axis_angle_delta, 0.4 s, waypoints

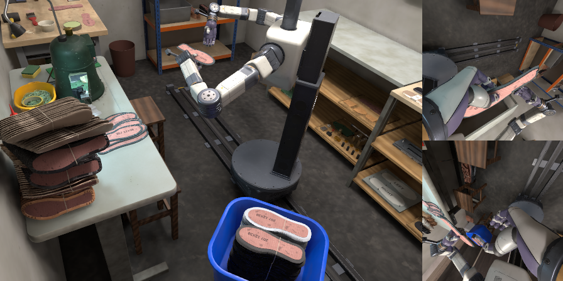R 534 -114 919, -41 91 1, 11 7 -99, 47, tips 15 15 125, 21 78 125, 4 78 125, -12 79 121, -27 80 110. L 481 122 912, 7 -99 8, -20 6 98, 0, tips 16 -37 124, 22 -52 126, 4 -50 125, -13 -47 122, -27 -49 109. Base. Camera -265 1539 1706, 30 -70 -65, -89 -45 6

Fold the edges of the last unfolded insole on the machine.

right position: 0.0 0.0 0.0; gripper: 4.7; thumb: 0.0 0.0 0.0; index: 0.1 0.0 0.0; middle: 0.0 0.0 0.0; ring: 0.0 0.0 0.0; little: -0.1 -0.1 0.0
left position: 3.8 9.6 0.0; rotation: 0.02 0.02 1.00 26.0; thumb: 0.1 -1.7 -0.6; index: -0.1 1.0 -0.4; middle: 0.0 0.4 -0.2; ring: 0.1 0.2 -0.1; little: 0.0 0.0 0.0
base: 0.0 0.0 0.0
